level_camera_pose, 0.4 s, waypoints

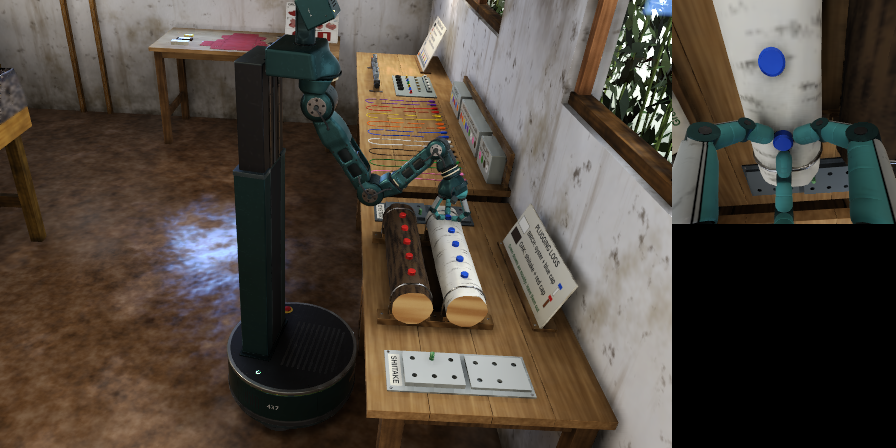R 415 932 1613, 0 100 0, -79 0 61, 26, tips 0 -21 135, 18 10 135, -19 11 135. Base. Camera 1063, 2 51 86, 100 -5 0
R604733653500600500421500561026t500500500i500500500m500500500 B500500500

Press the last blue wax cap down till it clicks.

R603729650500600500421500561028t500499501i501501500
